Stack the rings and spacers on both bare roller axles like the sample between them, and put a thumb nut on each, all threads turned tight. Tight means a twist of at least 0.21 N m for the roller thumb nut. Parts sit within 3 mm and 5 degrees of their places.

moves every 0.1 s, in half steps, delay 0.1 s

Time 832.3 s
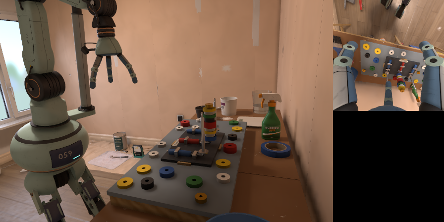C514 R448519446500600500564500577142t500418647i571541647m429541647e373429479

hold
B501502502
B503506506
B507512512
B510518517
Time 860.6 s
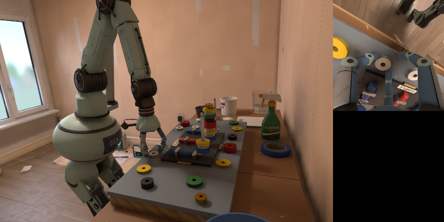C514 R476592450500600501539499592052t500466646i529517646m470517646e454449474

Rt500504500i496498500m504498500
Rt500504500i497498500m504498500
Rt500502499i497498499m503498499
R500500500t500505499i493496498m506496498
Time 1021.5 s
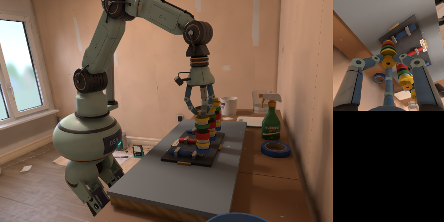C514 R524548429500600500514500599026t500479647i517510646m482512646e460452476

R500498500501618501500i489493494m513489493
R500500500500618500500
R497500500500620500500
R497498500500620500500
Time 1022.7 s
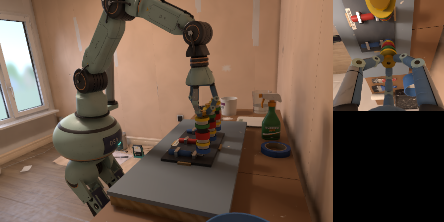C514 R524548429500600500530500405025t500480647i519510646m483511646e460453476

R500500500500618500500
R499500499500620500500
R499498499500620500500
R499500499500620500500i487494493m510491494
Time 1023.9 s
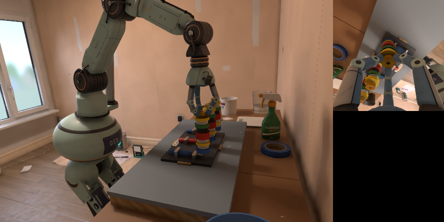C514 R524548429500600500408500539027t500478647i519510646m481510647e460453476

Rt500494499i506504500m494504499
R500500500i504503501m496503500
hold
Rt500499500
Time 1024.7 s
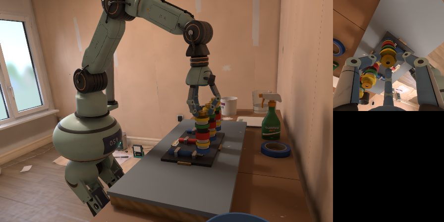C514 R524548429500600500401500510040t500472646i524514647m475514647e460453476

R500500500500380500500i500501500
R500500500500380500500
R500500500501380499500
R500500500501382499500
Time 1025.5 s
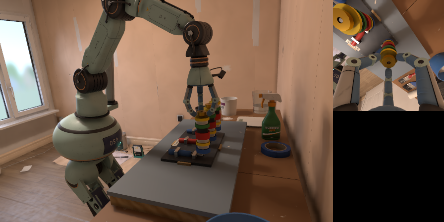C514 R524548429500600500512500401040t500472646i524514647m476514647e460452476

R500500500500380500500
R500500500500380500500
R500500500500380500500
R500500500500380500500
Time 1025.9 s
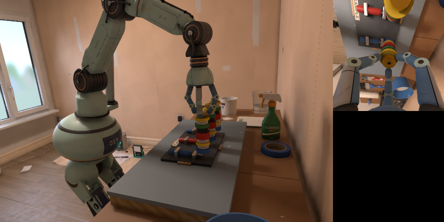C514 R524549429500600500585500447040t500472646i524515647m476514647e460452476

R500500500500380500500
R501500499500382500500
R500500500500380500500
R500500500500382500500
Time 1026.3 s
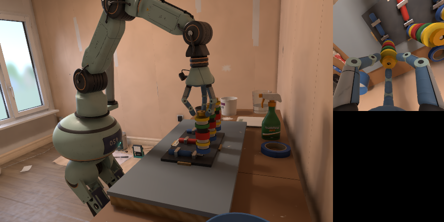C514 R524548429500600500594500533040t500472646i524515647m476514647e460453476

R500500500500380500500
R500500500500380500500
R500500500500380500500
R500500500499380499500
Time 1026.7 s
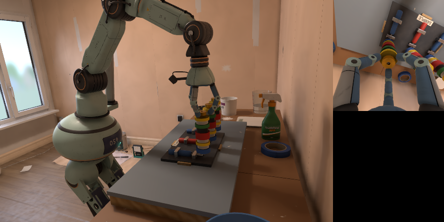C514 R524548429500600500544500590040t500472646i524515647m476514647e460453476

R500500500499380499500t500504500i496497500m504497500
R499500501500380500500
R500500500500396500500t500504500i495497500m504497500
R500500500500440500500t500504500i495497500m505498500
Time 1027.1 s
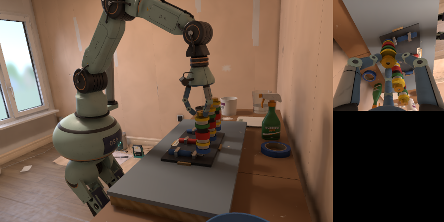C514 R524548429500600500457500590034t500475646i522513647m478512647e460453476

R500500500500480500500t500504500i495497500m505498500
Rt500504500i495497500m505498500
Rt500502499i496497498m504498498
R500500500500516500500t500506497i491494495m509495495
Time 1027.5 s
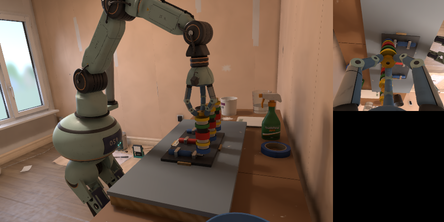C514 R524548429500600500434500575027t500478647i518511648m481511647e460453476

R500502500500560500500t500511495i486492492m514492492
R500500500500600500500
R500500500500616500500
R499500499500620500500t500510496m512491494
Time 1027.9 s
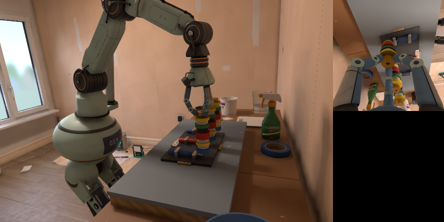C514 R524549429500600500469500595025t500479646i517509647m483511646e460453476

R499498499500620500500
R499500499500618500500
R499500499501618501500
R499500499501620501500
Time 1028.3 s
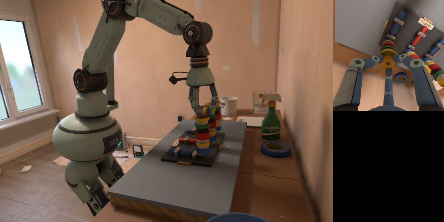C514 R524549429500600500564500577025t500479646i517510646m482511647e460453476

R499500499500620500500
R499500499500620500500t500509496m512490493
R499500499500620500500
R497500497501620501500
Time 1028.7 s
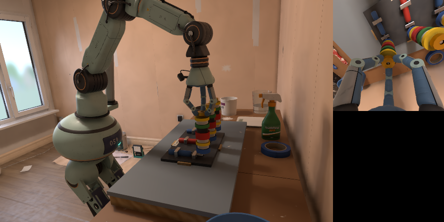C514 R525549429500600500600500509025t500479646i517510647m482511646e460453476

R496500499501620501500
R497500500500622500500
R497500500500620500500
R497500500500618500500m511489493
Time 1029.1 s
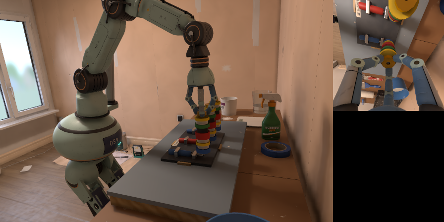C514 R525549429500600500560499420025t500479646i518510647m483511646e460453476

R497500500501620501500
R497498500501620501500
R497500500500618500500
R497500503500620500500i485493493m510489494
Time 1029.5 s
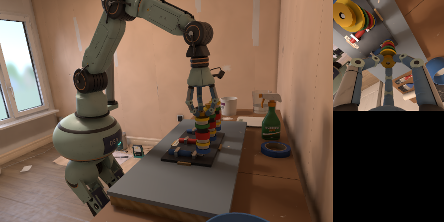C514 R524549429500600500487500401025t500479646i518510647m483511646e460453476

R497498503501622501500
R499500501501622501500
R499500501499618501500
R500498503499620501500
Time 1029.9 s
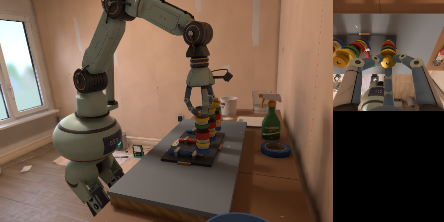C514 R524549429500600500414500449025t500478646i517510646m482510646e460453476

R500500503500620500500
R500500503500606500500t500507497i491496496m507494496
R501498501500560500500t500502499i498499499m502498499
Rt500499500i501501500m499501500
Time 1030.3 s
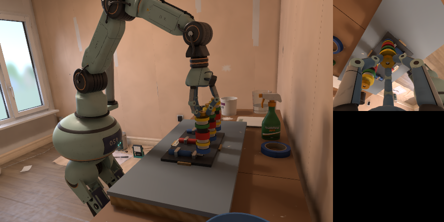C514 R524549429500600500405500531025t500478646i517510646m482510646e460453476

R500498500t500496500i503502500m497501500
R500498500500500500500t500494500i506504500m494502500
Rt500494500i507504500m494503500
Rt500498500i504502500m496503500
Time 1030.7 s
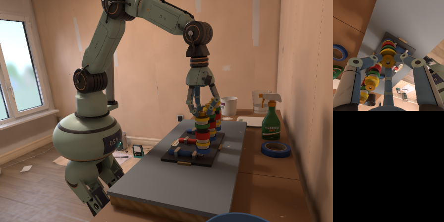C514 R524548429500600500408500539036t500473646i522513647m478512646e460453476

R500500500500486500500
R500502500500440500500
R500502500500400500500
R500502500500384500500
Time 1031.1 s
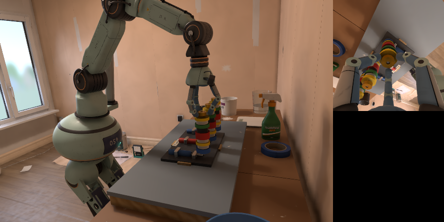C514 R524549429500600500402500520041t500472646i524514647m475514646e460453476

R500500500500380500500
R500500500500380500500
R500500500500380500500
R500500500500380500500
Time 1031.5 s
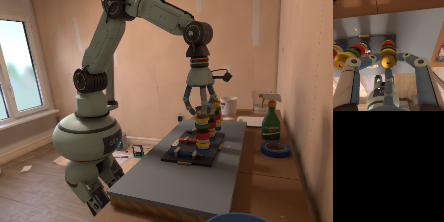C514 R524549429500600500422499437041t500472646i524514647m475514646e460453476

R500500500500382500500
R500500500501380499500
R500500500501380499500
R500500500500382500500
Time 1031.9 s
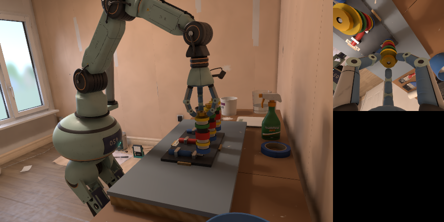C514 R524549429500600500512500401041t500472646i524514647m475514646e460453476

R500500500500380500500
R500500500500380500500
R500500500500380500500
R500500500499382499500
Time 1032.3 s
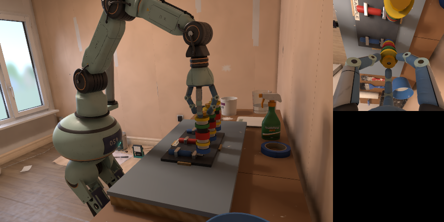C514 R524549429500600500585500447041t500472646i524514647m475514646e460453476

R500500500499380499500
R500500500500380500500
R500500500500380500500
R500500500500380500500
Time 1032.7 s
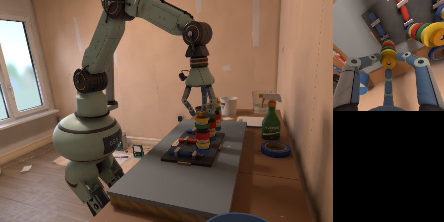C514 R524549429500600500594500533041t500472646i524514647m475514646e460453476

R500500500500382500500
R500500500500382500500
R500500500499380499500
R500500500499380499500
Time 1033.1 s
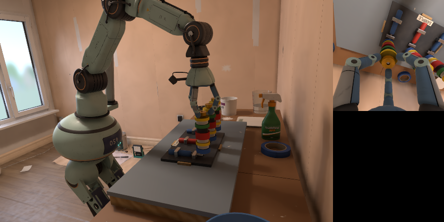C514 R524549429500600500533500594041t500472646i524514647m475514646e460453476

R500500500500380500500t500504500i495497500m504498500
R500500500500382500500
R500500500500396500500t500504500i495497500m504498500
R500500500500442500500t500504500i495497500m504498500
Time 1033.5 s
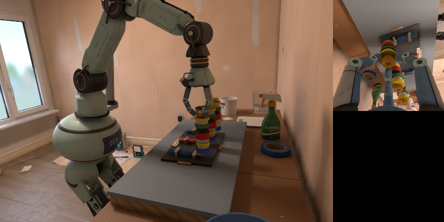C514 R524549429500600500448500585033t500475646i521512647m478513646e460453476

R500500500500482500500t500504500i495497500m504498500
Rt500499500i495497500m504498500
Rt500501500i498499499m501500500
Rt500505498i493496496m505497497
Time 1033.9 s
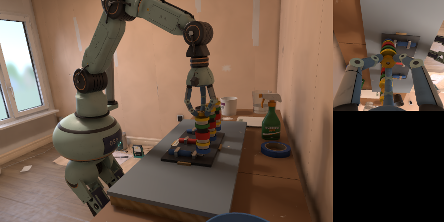C514 R524549429500600500434500575028t500476647i518510647m481511647e460453476

Rt500510496i488493494m510494495
R500502500t500512495i485491492m513492493
Rt500511496i487492493m512493494
Rt500507497i490494495m509495496
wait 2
R501500501500548500500
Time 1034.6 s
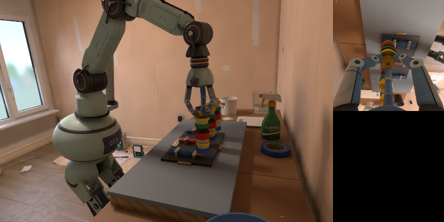C514 R524549429500600500435500576026t500478646i517509647m481510646e460453476

R501502501500598500500
R500502500500618500500
R500500500500620500500t500509497i487494494m510493495
R500500500500620500500t500510496i486494493m511492494
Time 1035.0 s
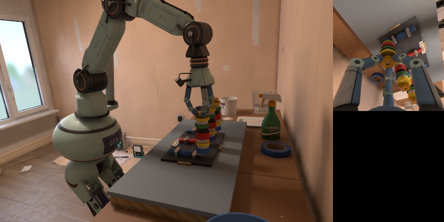C514 R524549429500600500509500600025t500478646i517509646m482511646e460453476

R501500499500620500500t500511496i485494493m512491494
R501500499501620501500
R499500499501618501500t500510496
R499502499500618500500
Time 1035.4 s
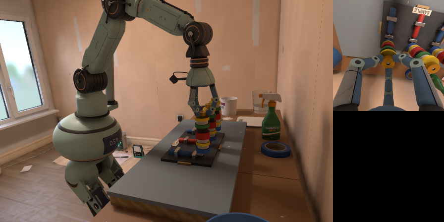C514 R524549429500600500583500555025t500479646i517509646m482511646e460453476

R499500499500620500500
R499500499500620500500
R499502499501620501500
R499500499501620501500
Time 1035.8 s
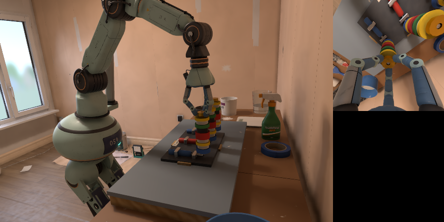C514 R525549430501600500595499470025t500479646i517510647m482511646e460453476

R497500497501620501500
R496502499500620500500
R497502500500620500500
R497500500501620501500
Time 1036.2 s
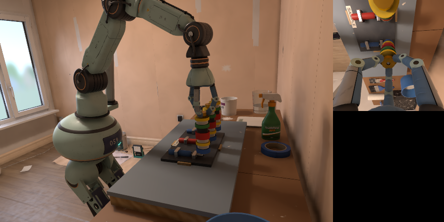C514 R525549429501600500536499407025t500479646i517509647m482512646e460453476

R497502500501620501500
R497502500501622501500
R496500501501620501500
R496502501501620501500i484494492m511489493
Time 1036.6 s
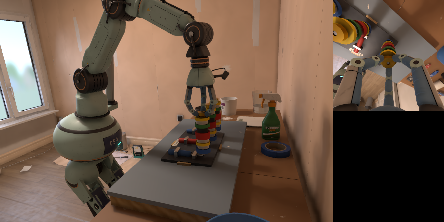C514 R525549429500600500449500414025t500479646i517509647m483511646e460453476

R496502501499620501500
R497500503499620501500
R497500503501620501500
R499502501501620501500
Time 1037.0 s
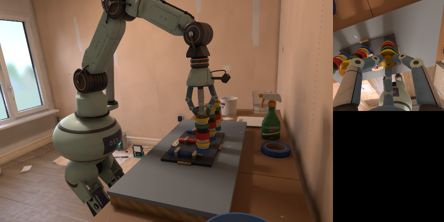C514 R524549429500600500401500487025t500478646i517509646m482510646e460453476

R500500503500610500500t500508497i488496495m508493496
R500500503500570500500t500503499i496499499m503498499
R500500503500526500500t500499500i501500500m500501500
Rt500497500i503501500m498501500
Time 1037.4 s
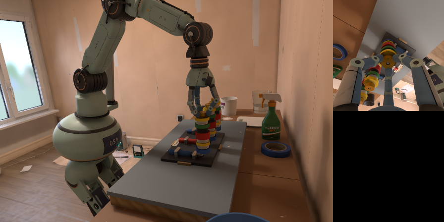C514 R524549429500600500408500538026t500478646i517509647m481511646e460453476

Rt500495500i504503500m496502500
Rt500494500i507505500m494503500
Rt500497500m496502500
R500500500500492500500i503503500
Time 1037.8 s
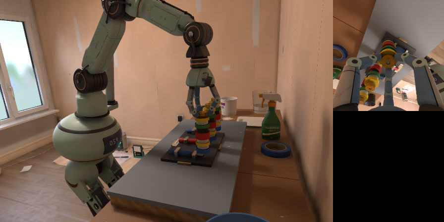C514 R524549429500600500408500539040t500471646i524513647m476514646e460453476

R500500500500454500500i500501500
R500500500500414500500
R500500500500394500500
R500500500500390500500
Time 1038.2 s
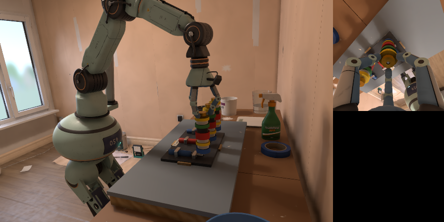C514 R524549429500600500401500486040t500472646i525514647m476514646e460453476

R500500500500390500500
R500500500501390499500
R500500500501390499500
R499500499500390500500
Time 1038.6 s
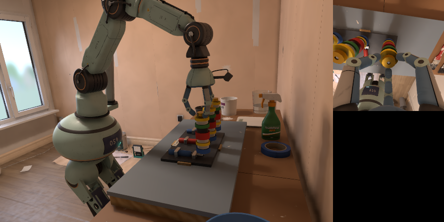C514 R524549429500600500444500417040t500472646i525514647m476514646e460453476

R500500500499390499500
R500500500500388500500
R500500500500388500500
R501502499500390500500
